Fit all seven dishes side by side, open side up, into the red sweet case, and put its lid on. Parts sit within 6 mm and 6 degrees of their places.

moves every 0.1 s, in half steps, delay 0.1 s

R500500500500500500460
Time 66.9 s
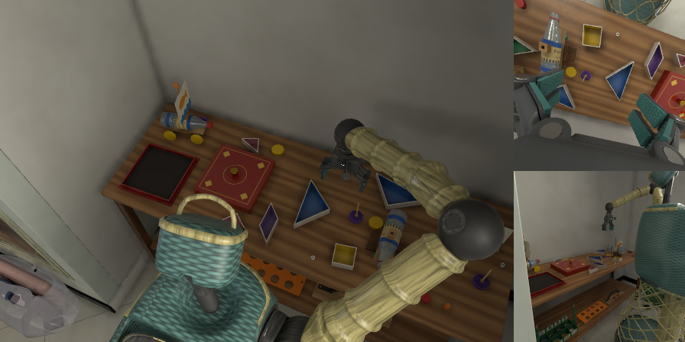C555 R544811455500600501409500542112e584705353

R498508496500500500460
R497524492500498500460
R494548481500496500460
R493576471500496500460e513514513
R492594459500494500463e517520516
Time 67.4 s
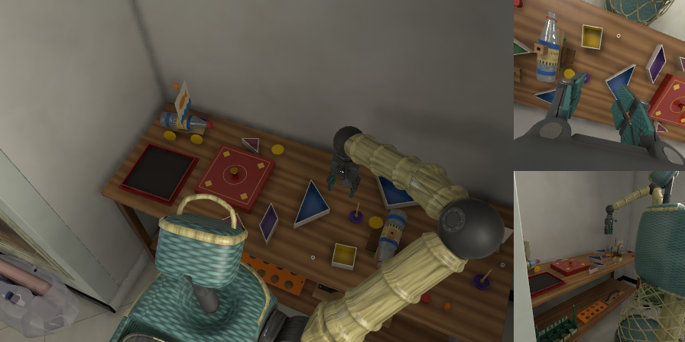C555 R543817453500600501409499541057e585706354

R490600451500492500500e514518517
R489602445500492500500e510518521
R487602443500492500500e505518529
R487602445500490500500e503518536
R487600447500490500500e498518546
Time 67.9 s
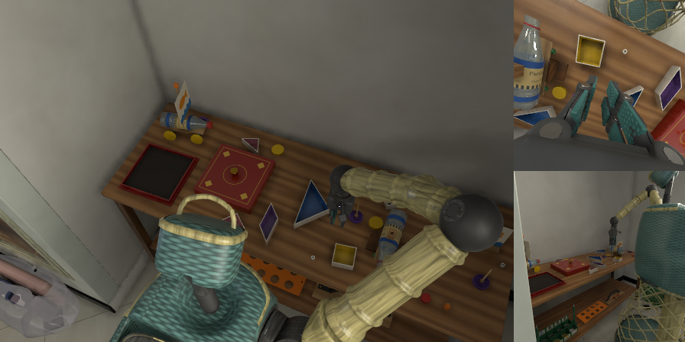C555 R540848438500600500406500534020e588711360

R489598449500492500500e493520554
R490596457500494500500e488522563
R493578467500496500500e487520557
R494552479e490516541
R497526490500498500500e496508524
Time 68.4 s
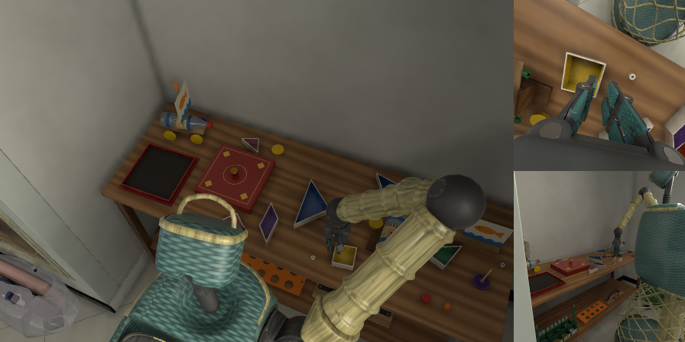C555 R538872427500600500404500528020e586716375

Re497502510
hold
hold
hold
R500514500
R500528500
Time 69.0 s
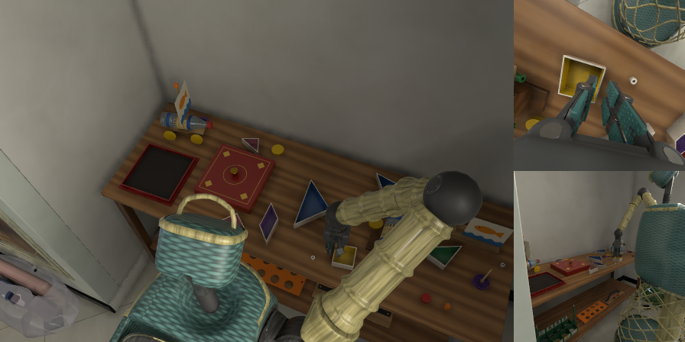C555 R538874426500600500404500527020e585717378

R498534500e495518532
R500532500e497518530
R500526498e496514524
R500516500e497510516
R498508500e499506508
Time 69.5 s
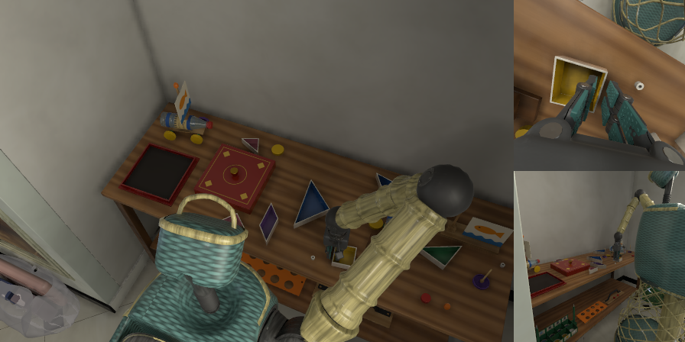C555 R538882426500600500404500527020e583721385

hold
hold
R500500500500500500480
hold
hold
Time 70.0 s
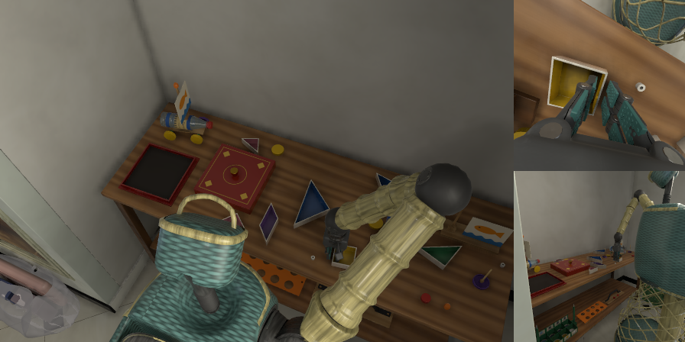C555 R538884426500600500404500527018e583722386

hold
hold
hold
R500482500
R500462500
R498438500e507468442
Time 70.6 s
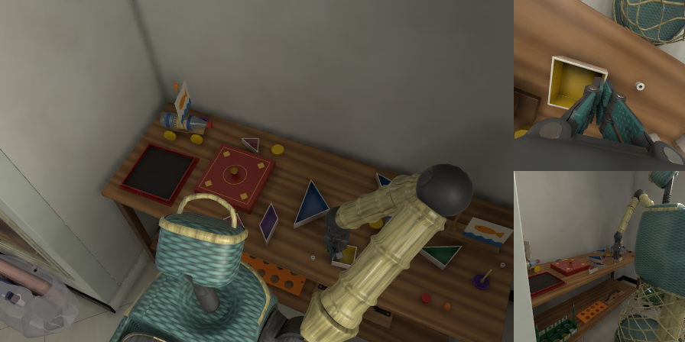C555 R538881426499600500404499527003e583721385

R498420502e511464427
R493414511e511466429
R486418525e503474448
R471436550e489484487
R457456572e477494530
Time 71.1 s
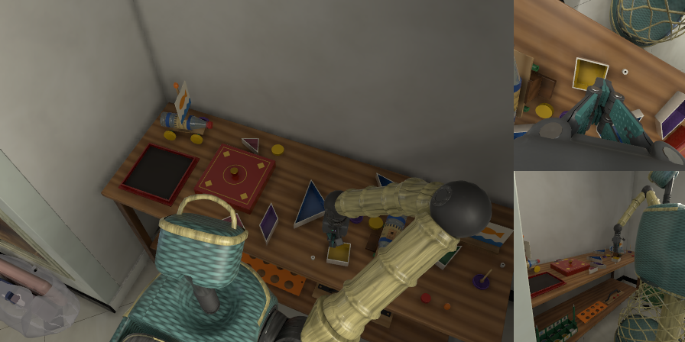C555 R535860430500600501404500527000e585712368

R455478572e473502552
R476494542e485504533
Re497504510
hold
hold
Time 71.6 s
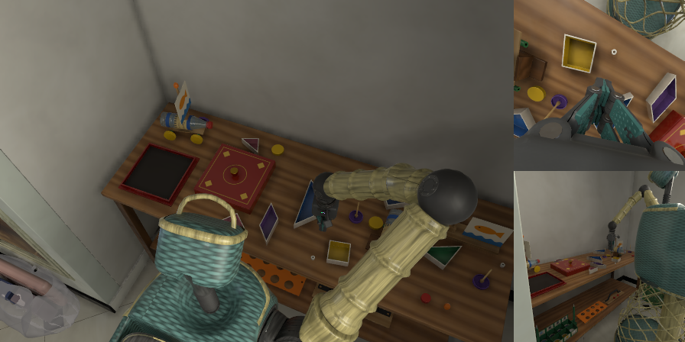C555 R529856441500600500404500527000e581712376

hold
R509500493500500500520
R524502480500498500500
R548514464500496500500e534510463
R565534452500496500500e544520458
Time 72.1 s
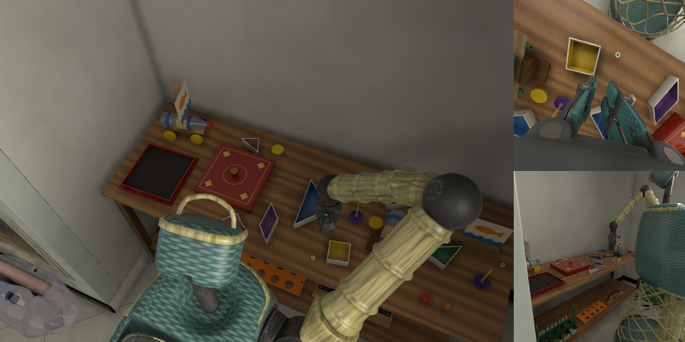C555 R533856438500600500404500526020e582712373

R573562447500496500500e545530470
R571578448500494500500e539536488
R552568461e528530501
R532544477e513518507
R515520489e503508506
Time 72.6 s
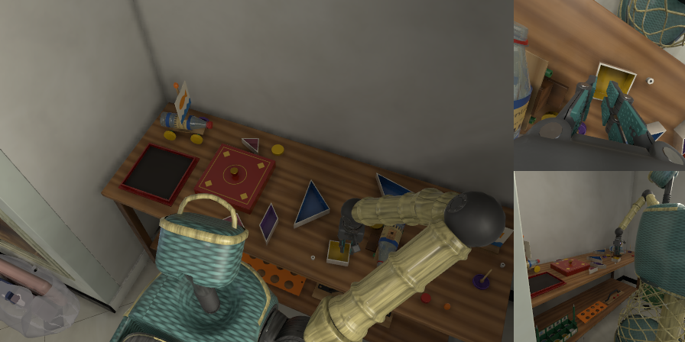C555 R549872427499600500403499522020e594720366

Re500504502
R500500500
hold
R498500500
hold
hold
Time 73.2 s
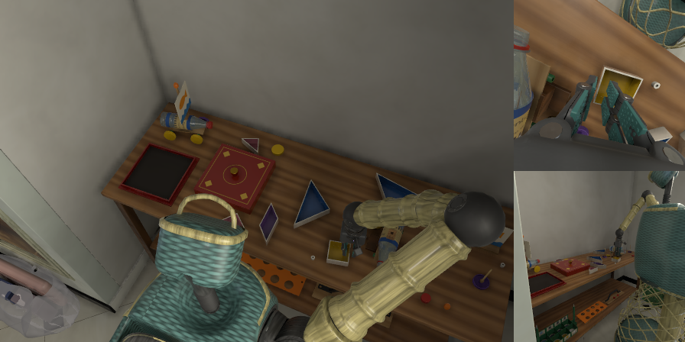C555 R551875425499600500403499522020e595721367

hold
R500514498500498500500
R500528498
R500534500
R500532500
R500526500e500514522
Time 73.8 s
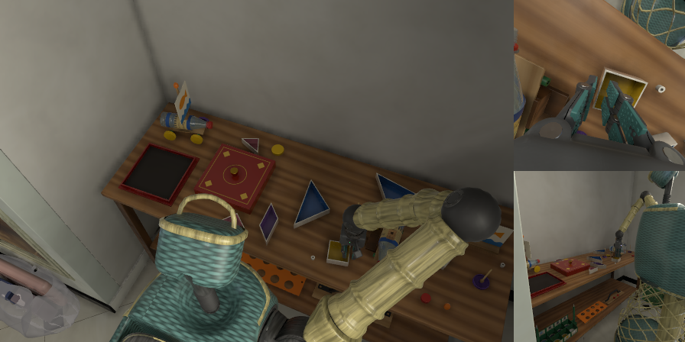C555 R551879425499600500402499522020e594723371

R498518498e503512514
Re501506506
hold
R500500500
R500500500500500500480
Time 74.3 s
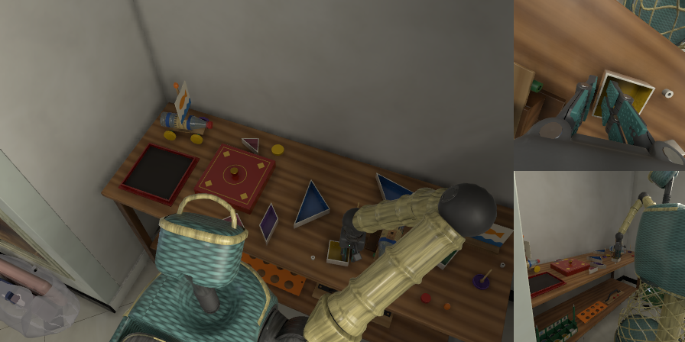C555 R551884425499600500402499522020e594725375

hold
hold
hold
hold
hold
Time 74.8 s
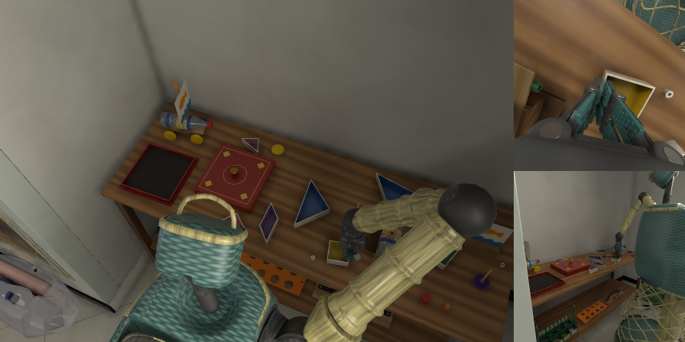C555 R551884425499600500402499522003e594725375

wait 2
R500482500
R500462500
R498438500e503472446
R498422502e504468432
R491414513e498468438
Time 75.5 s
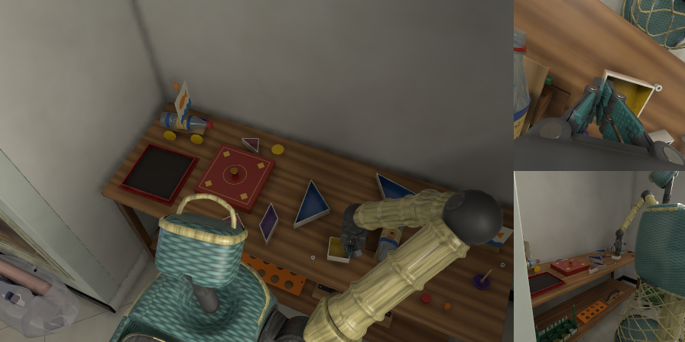C555 R551874425500600500402499522003e594721368

R481416526e492472457
R465434549e480480500
R449454574e468488545
R433478596500500500500e456498584
R424494609e448508606
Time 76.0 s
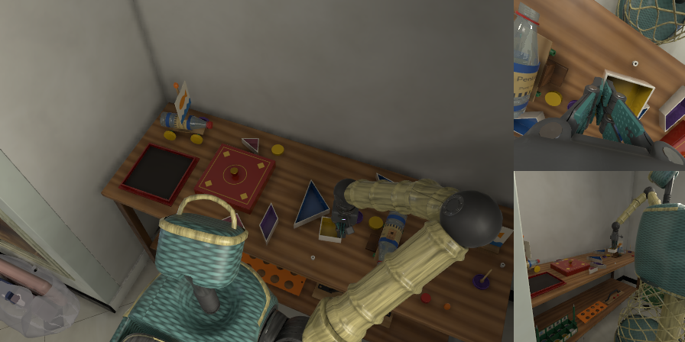C555 R542856438500600500402500522003e590714364

R419500615e443514611
R417500617e444520607
R417500617e442526601
R417502617e441530597
R419500617e437532591
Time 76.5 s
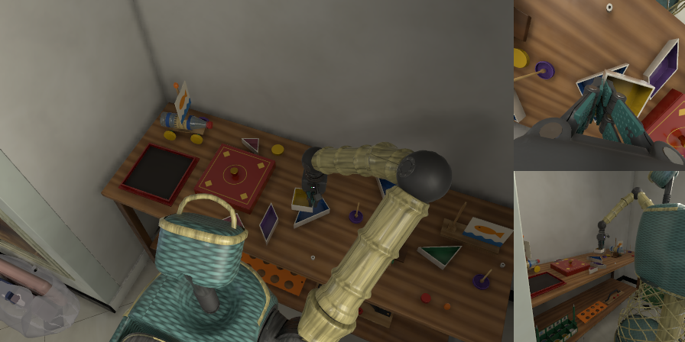C555 R520856469500600499402500522003e574718393

R419500617e436536588
R419500617e434542584
R421500615e434544578
R430500602e440542567
R442500583e449534553
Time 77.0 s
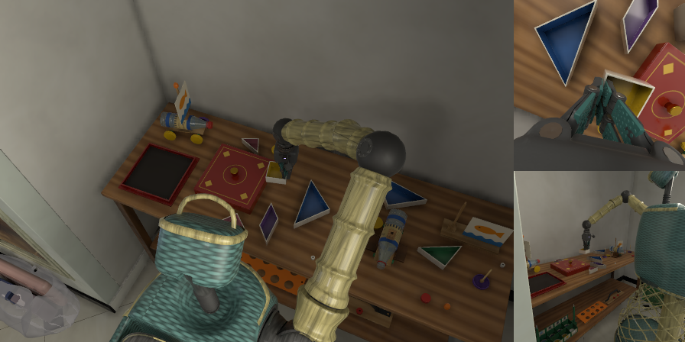C555 R499856497500600499402500522003e555729417

R461500557e464526537
R479500536
R492500517
hold
hold
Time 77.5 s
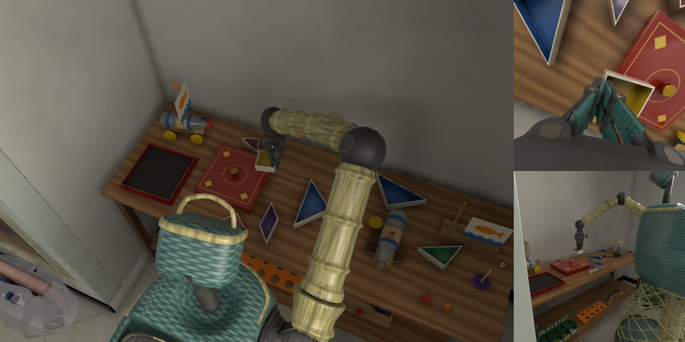C555 R489856511500600500402500522003e546735426

hold
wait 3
R502500498
hold
R500498500
hold
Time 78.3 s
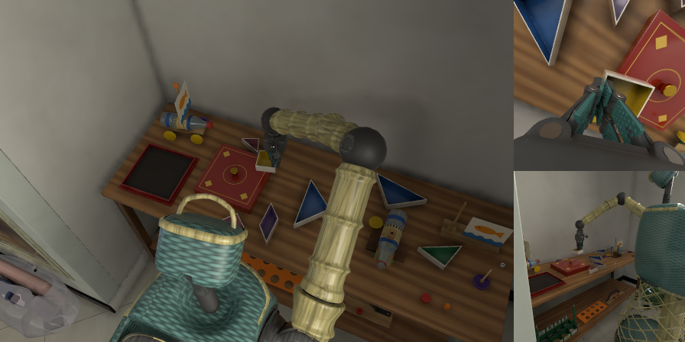C555 R490856511500600500402500522003e547735426

hold
B500500507
B500500521
B500500536
R494500501 B500500549
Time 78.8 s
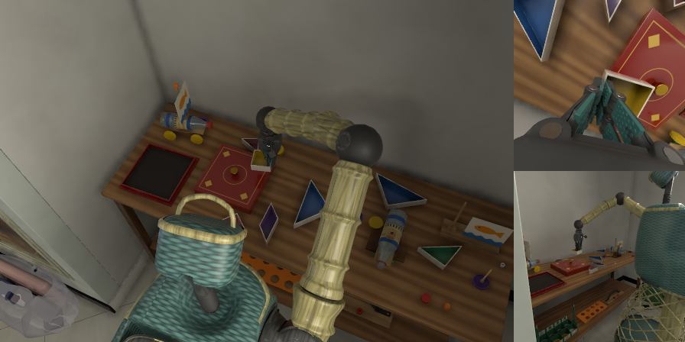C555 R482856512499600500402499518003e544735428

B500500560
R496500500 B500500567
B500500571
R498498500 B500500571
B500500569
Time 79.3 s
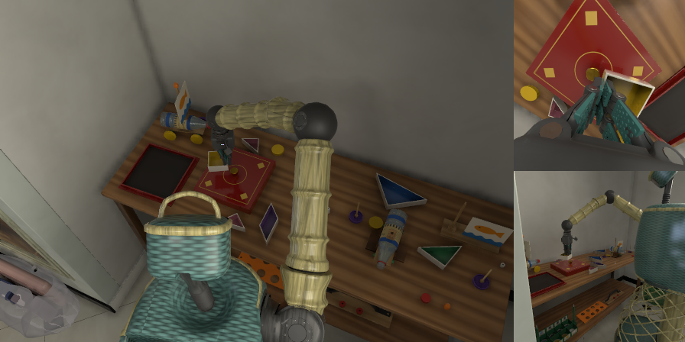C555 R437856516500600500400500494003e519735449

B500500563
B500500554
R502498500 B500500542
R504498500 B500500528
B500500513
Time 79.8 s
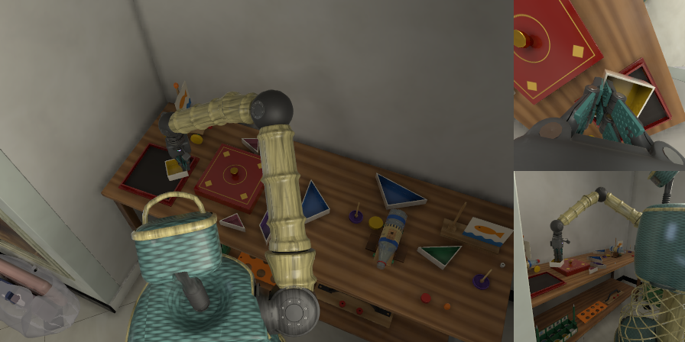C555 R399856511500600500404500474003e491735462

R506498501
hold
hold
hold
R496498500500508500500
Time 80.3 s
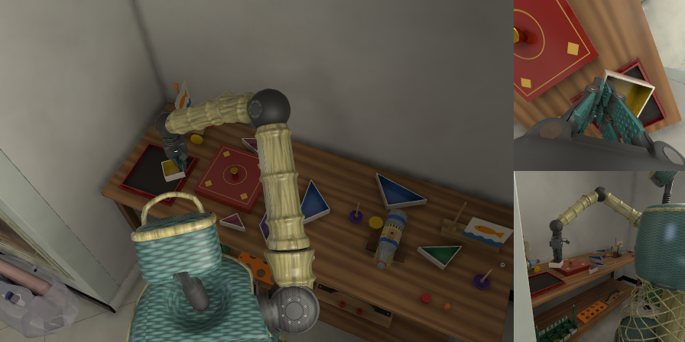C555 R398856511499600500404500472003e489735463

R494498501500518500500
R488498501500534500500
R480500502500550502500
R474498502500564502500e457486486
R472498503500574500500e451486483
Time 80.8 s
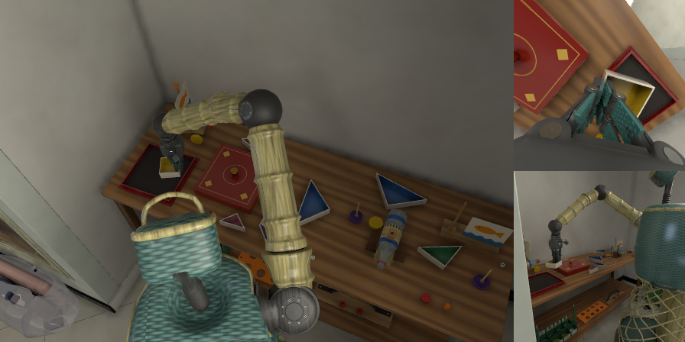C555 R395856511499600500400499503003e483732461

R469498505502578502500e444482479
R469502505502580502500e440484474
R470514503500580502500e434492476
R470532503500578502500e429502481
R474562504502568500500e428520491
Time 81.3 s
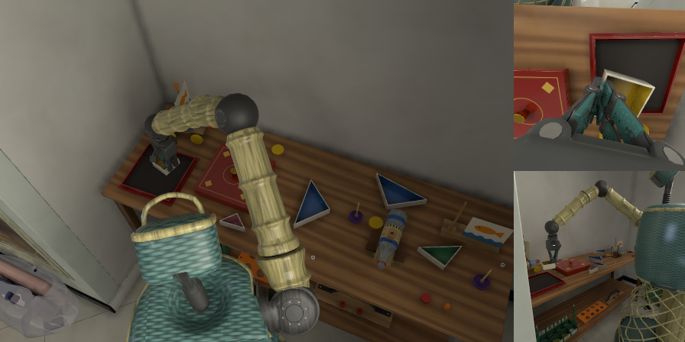C555 R387858512498600500429498571003e467729455

R480582502502556500500e432536500
R486570501502540500500e452534502
R492546501502524500500e479526508
R496520500502510500500e495516508
R498504500
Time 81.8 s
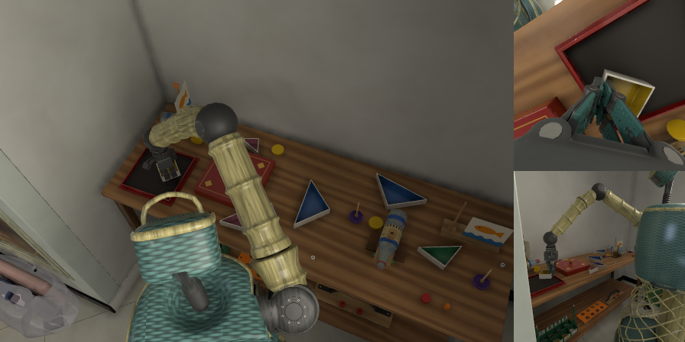C555 R382875513499600502462498593003e453737455

hold
hold
hold
R502498500500502500500
hold
hold
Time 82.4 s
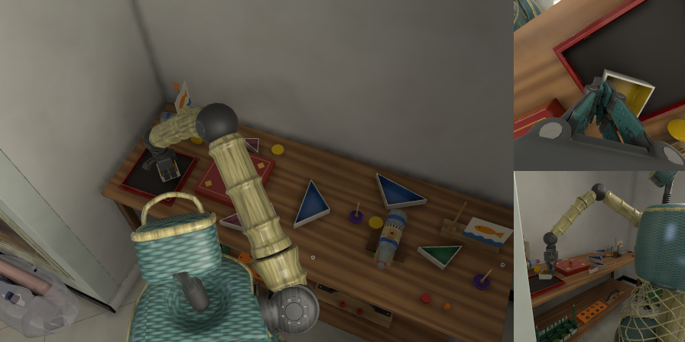C555 R382875513499600502463498593003e453737455

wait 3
R498500498
hold
R498498500
hold
hold
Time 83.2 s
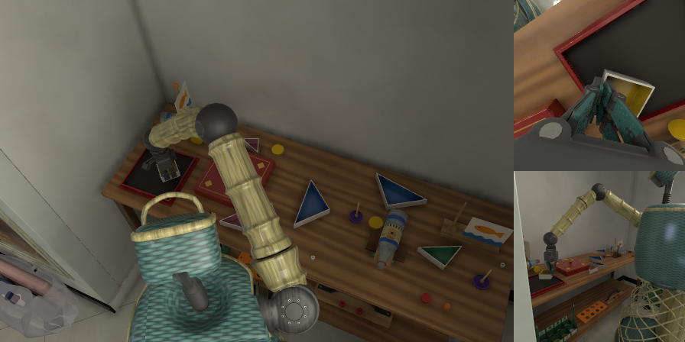C555 R382875513499600502463498593003e453737455

R500502500
R498506500
R496510498
R496510498
R498510500502500502500
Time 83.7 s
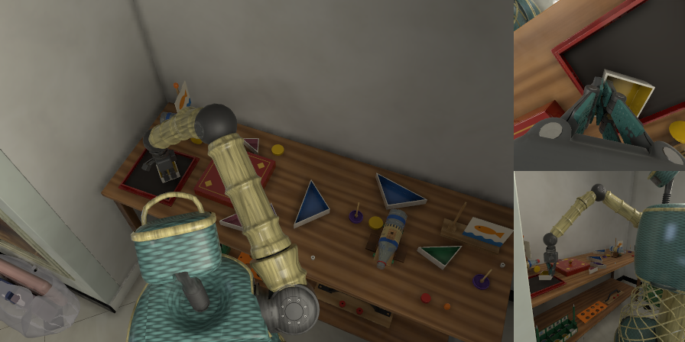C555 R381876512499600502463498593003e452738456

R500510500
R502510498
R500510498
R500508500
R502508500
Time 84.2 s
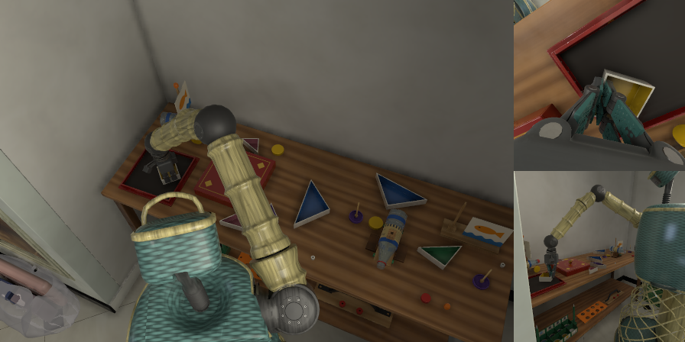C555 R381880512498600502463497593003e451740456

R502508498
R500508498e509508509
Re513510511
hold
R502500500
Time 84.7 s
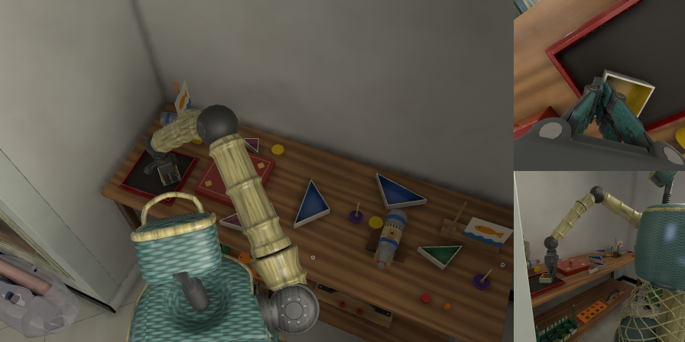C555 R381882512498600502463497593003e452742458

hold
hold
R500500500500500500514
hold
hold
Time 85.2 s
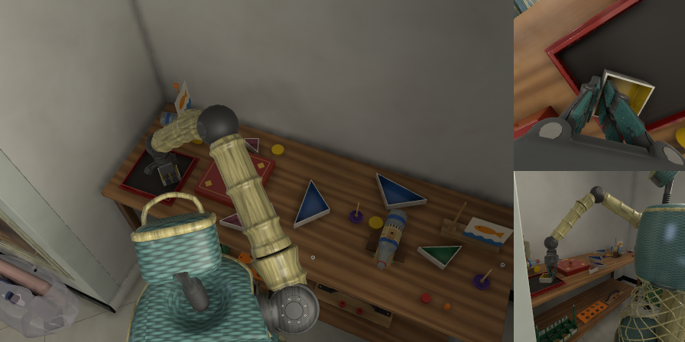C555 R381882512498600503463497593019e453742458

hold
R500488500
R500468500
R506440499
R518412498500502500500e534442479
